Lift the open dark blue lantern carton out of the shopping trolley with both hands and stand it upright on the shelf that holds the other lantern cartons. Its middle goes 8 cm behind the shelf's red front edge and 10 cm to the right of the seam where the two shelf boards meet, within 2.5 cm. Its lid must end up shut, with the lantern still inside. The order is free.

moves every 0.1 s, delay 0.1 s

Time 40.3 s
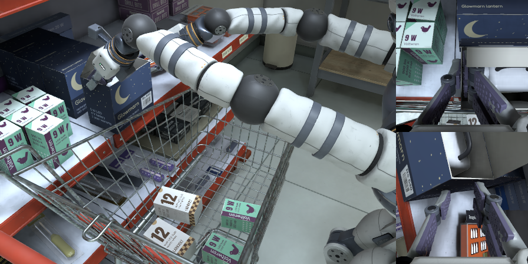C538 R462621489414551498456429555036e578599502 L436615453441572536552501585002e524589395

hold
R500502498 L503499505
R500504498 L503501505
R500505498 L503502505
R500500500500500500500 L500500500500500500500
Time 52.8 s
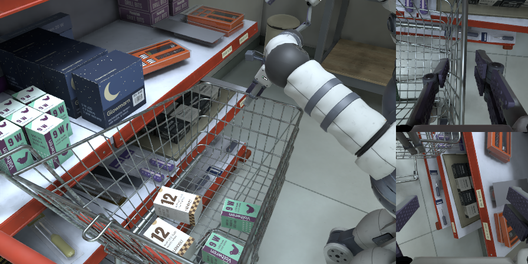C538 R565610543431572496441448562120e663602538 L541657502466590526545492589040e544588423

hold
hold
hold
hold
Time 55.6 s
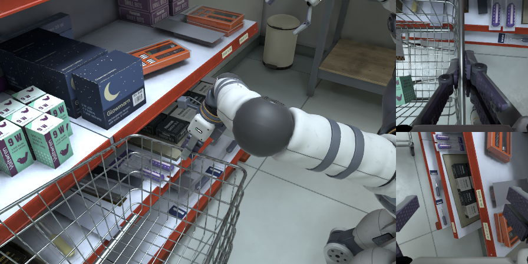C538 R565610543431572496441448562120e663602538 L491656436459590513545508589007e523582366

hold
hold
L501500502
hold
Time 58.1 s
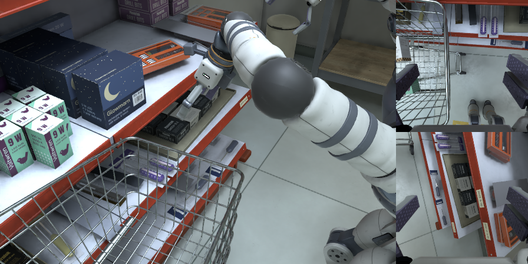C538 R565610543431572496441448562120e663602538 L496627445459591512545509589120e529569372

hold
hold
hold
hold
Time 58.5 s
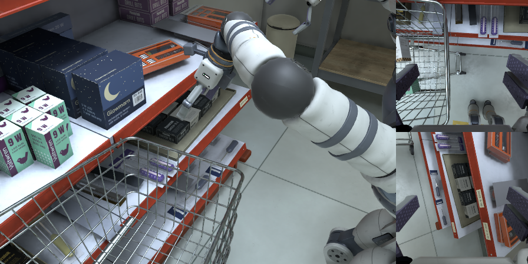C538 R565610543431572496441448562120e663602538 L496627445459590512545509589120e529569372

done
